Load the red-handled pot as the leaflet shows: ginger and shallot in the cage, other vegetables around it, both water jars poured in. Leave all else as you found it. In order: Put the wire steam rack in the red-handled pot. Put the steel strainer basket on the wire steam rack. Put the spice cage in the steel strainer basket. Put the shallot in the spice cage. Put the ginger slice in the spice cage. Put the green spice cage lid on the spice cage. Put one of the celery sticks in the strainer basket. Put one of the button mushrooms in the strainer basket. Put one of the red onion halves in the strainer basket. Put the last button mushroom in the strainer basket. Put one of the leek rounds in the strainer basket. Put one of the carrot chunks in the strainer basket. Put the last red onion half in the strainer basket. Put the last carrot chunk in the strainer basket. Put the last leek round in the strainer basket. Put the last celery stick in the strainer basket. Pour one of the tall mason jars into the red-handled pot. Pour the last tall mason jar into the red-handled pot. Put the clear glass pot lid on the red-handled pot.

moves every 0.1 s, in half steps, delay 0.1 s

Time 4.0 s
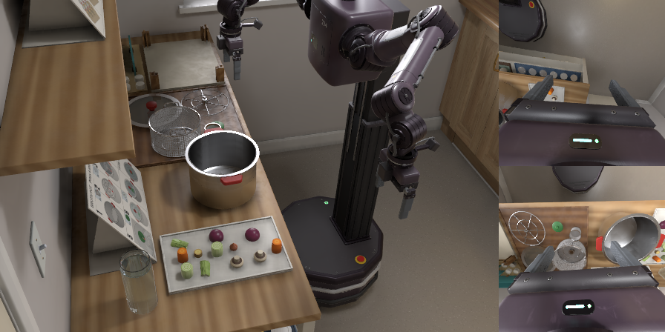C540 R490732643500600500532500405110e529636712 L595739496500600500531500405110e622655568

B510548512
B510546511
B509542511
B508538510
B507534509
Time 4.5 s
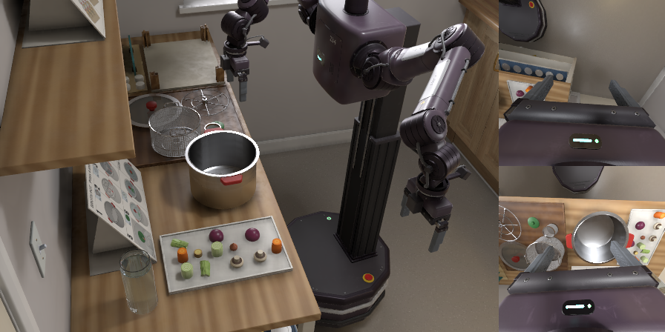C540 R494732614500600500536500407110e531636685 L606739472500600500536500407110e630655545

B507530508
B506525507
B505520505
B503515504
B502510503
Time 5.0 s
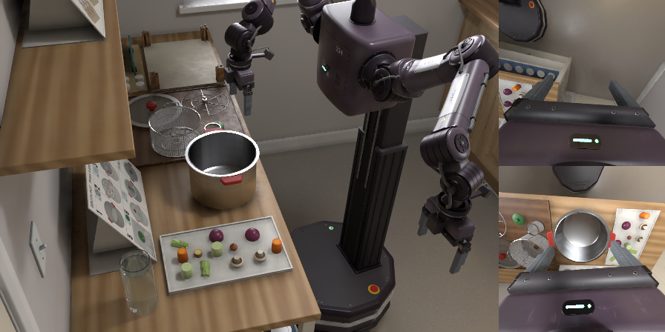C540 R497732598500600500538500407110e532636670 L612739459500600500538500407110e634655532

B501505501
hold
hold
hold
hold
